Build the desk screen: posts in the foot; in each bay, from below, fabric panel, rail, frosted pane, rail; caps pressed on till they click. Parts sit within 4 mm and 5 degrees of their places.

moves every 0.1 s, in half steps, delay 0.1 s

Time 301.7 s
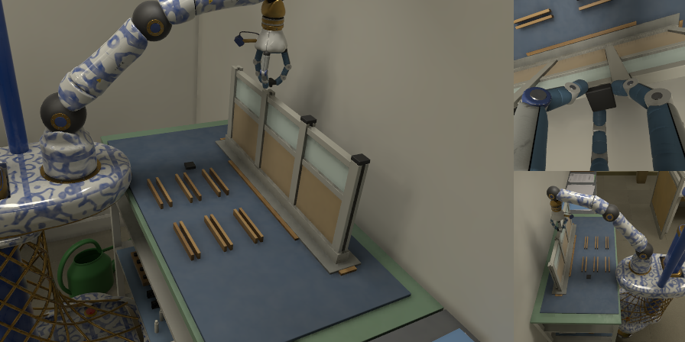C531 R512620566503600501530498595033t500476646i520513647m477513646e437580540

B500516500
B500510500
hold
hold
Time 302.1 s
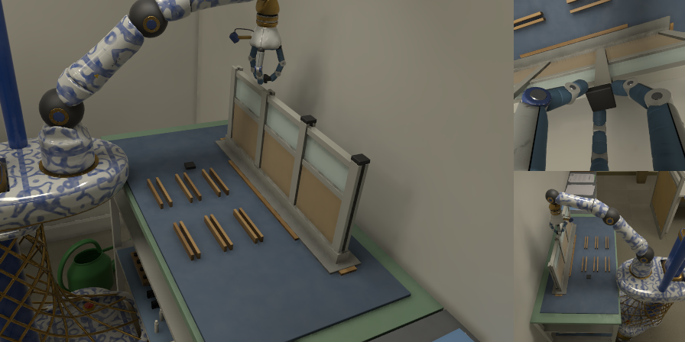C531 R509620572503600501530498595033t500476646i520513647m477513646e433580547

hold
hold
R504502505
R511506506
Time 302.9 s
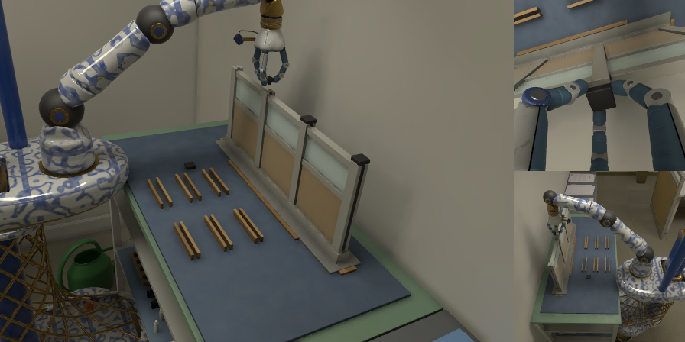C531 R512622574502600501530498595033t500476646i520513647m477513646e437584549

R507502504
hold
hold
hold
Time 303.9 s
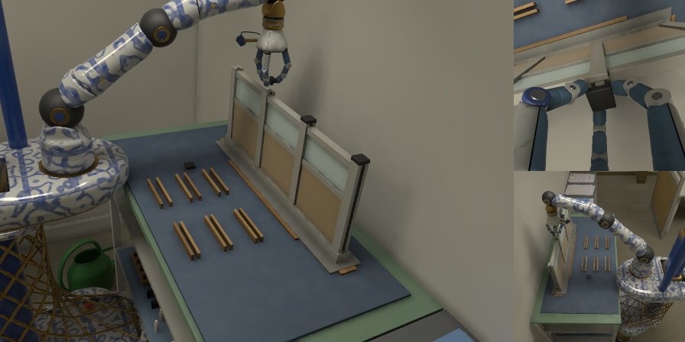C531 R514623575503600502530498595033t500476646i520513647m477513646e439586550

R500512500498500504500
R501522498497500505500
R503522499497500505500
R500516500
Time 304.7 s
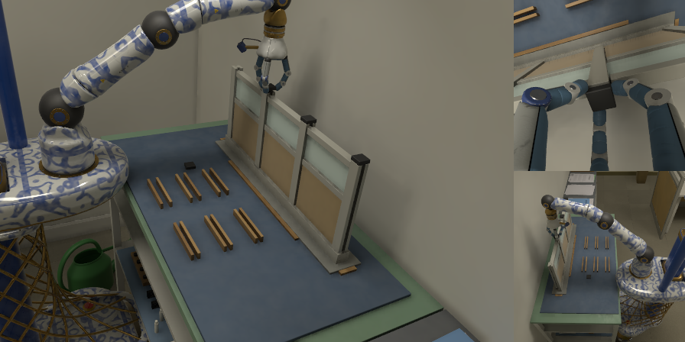C531 R514629575500600500530500595033t500476646i520513647m477513646e439587550

R500512500
R500512500
Rt499510496i489494495m510494497
Rt499511496i488493495m511494496
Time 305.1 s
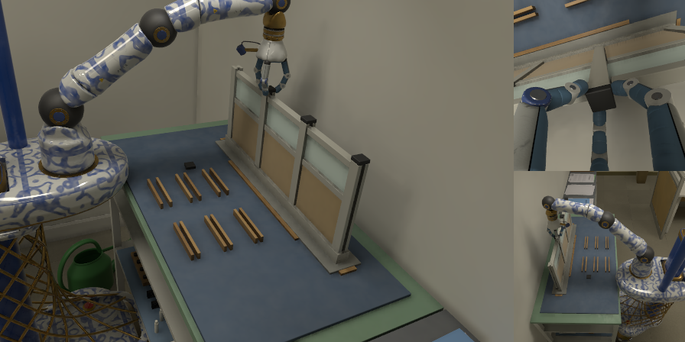C531 R514630575500600500530500595033t500476646i520512646m477513646e439586550

R502502501t499512495i487492494m512493495
R502496501t499512495
R502496501t499512495
Rt499510496i489493495m511494496
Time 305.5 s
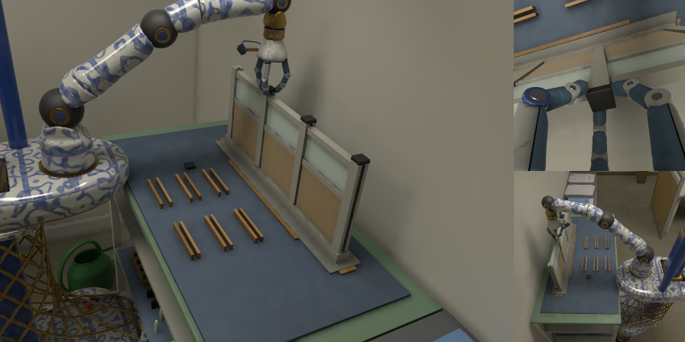C531 R514630575500600500530500595033t500476646i519513646m477514646e439587550

Rt499508497i491494496m509495497
Rt499509497i490493496m510494497
Rt500508497i491495496m508495497
R498500499t500503499i497498499m503498499
R498502499t500499500i500501500m499500500
Ri501501500m499501500
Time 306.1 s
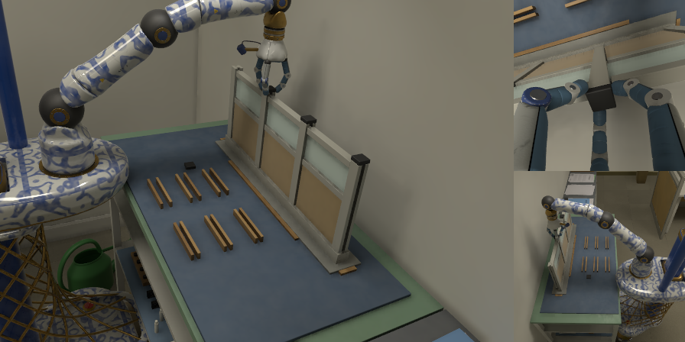C531 R514630575500600500530500595034t500476646i520513647m477514647e439587550

Rt500498500i501501500m498501500
Rt500498500i502501500m498501500
Rt500494500i506503500m495503500
Rt500493500i507503500
Rm497501500
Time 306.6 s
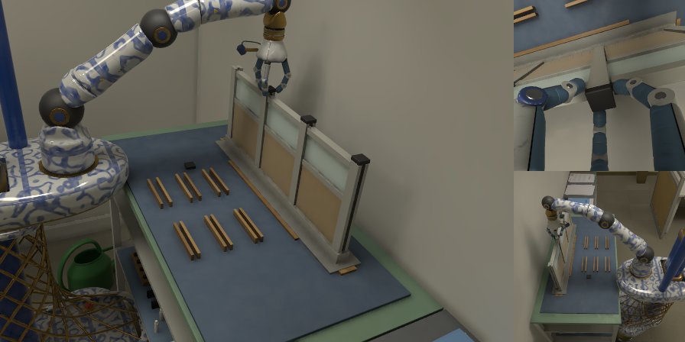C531 R514630575500600500530500595044t500471647i524515647m473516647e439586550

hold
R500498500i502500500
R500488500
R497478501500502500500
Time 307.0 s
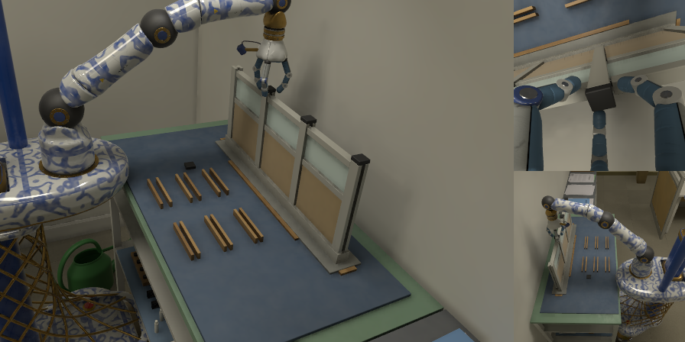C531 R514630575500600500530500595051t500467647i529517647m471517647e439586550

R487472502500510500500
R476470503500518500500
R461470502500530500500
R449476502499540502500
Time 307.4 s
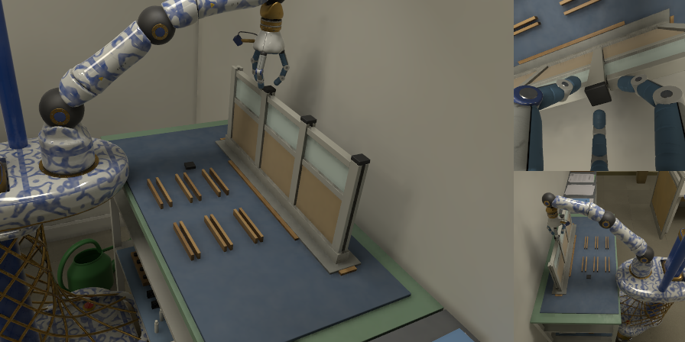C531 R510623575500600500540500592051t500467647i529517647m471517647e437585550

R437492503499550502500
R431512506500556500500
R429532505500554500500
R433550503502550501500
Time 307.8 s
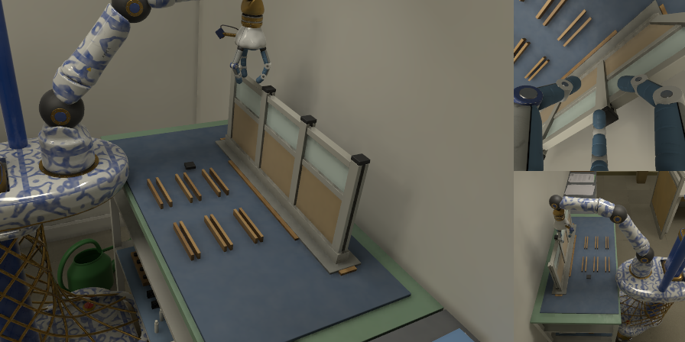C531 R496624576500600499572500570051t500466647i529517647m471517647e422572548

R439568504502548501500
R444582504501544503500
R446592503499542502500
R449594502500540500500
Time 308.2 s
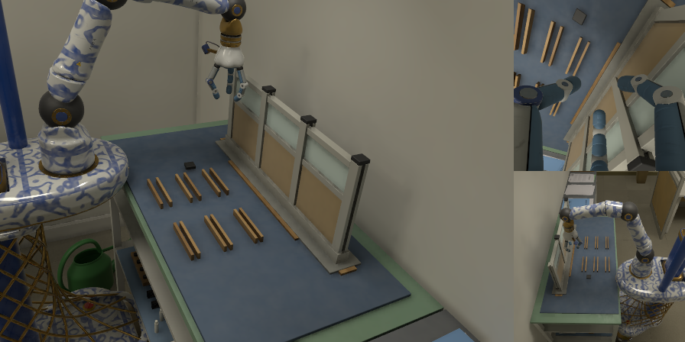C531 R482641577500600500592501540051t500466647i529517647m471517647e410564546

R448594504500540500500
R446596503500540500500
R448596504502540501500
R449594502502540501500
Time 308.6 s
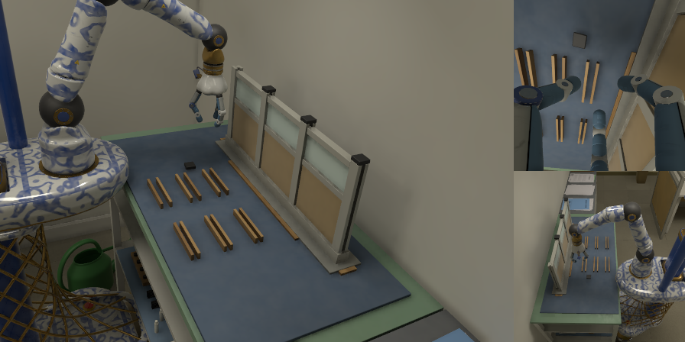C531 R471663578500600499600500509051t500466647i529517647m471517647e405563547

R449594502500540500500
R452588504500538500500
R460574503500532500500
R468558501500524500500
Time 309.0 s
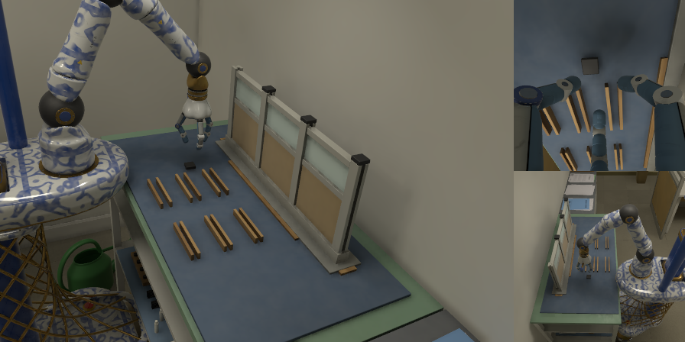C531 R461681578499600499598501482051t500466647i529517647m471517647e407564551

R477538501503516499500
R487522500503510499500
R494510499500504500500
hold
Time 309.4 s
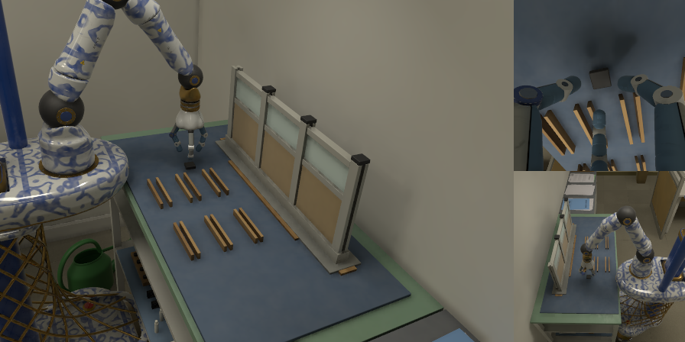C531 R456691578500600500595500468051t500466647i529517647m471517647e409566553

hold
R500500500
R500506500500502500500
R500514500500504500500
R500526500500504500500
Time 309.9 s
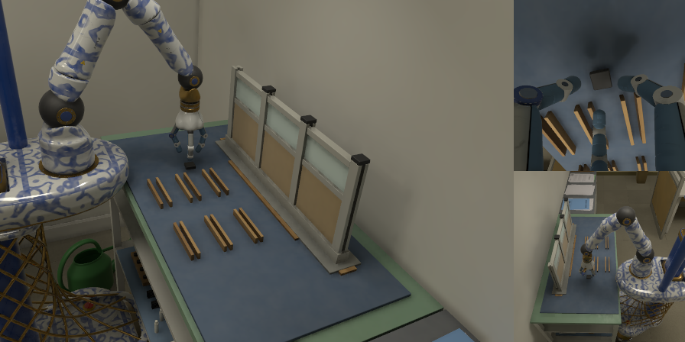C531 R455691578499600500595500467051t500466647i529517647m471517647e410566554

R502536501500504500500
R502540501500504500500
R500538500500504500500t500503500i497499500m503498500
R500528500t500505500i495497500m505497500
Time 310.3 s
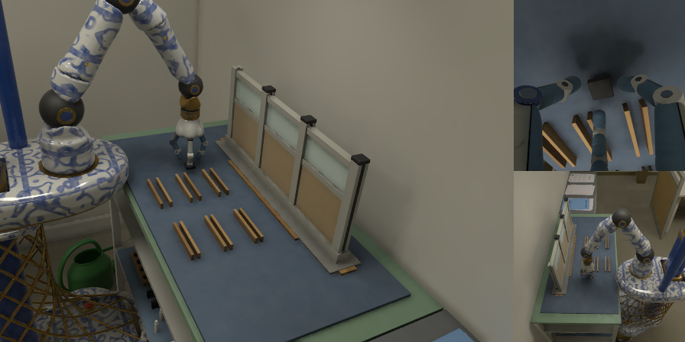C531 R456699578499600500593501464051t500466647i529517647m471517647e415569557

R500516500
R500508500t500505500i495497500m505497500
Rt500505500i495497500m505497500
Rt500505500i495497500m505497500
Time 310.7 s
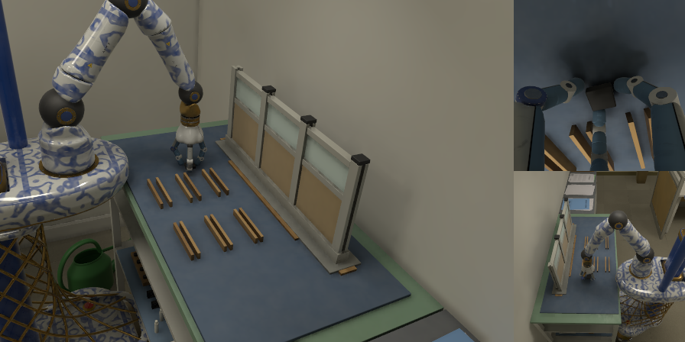C531 R456703578499600500593501463040t500472647i524514647m476514647e418572559

Rt500501500i495497500m501500500
Rt500503499i496498498m505497498
Rt500507497i491495495m510494495
Rt500510496i488493494m513492494
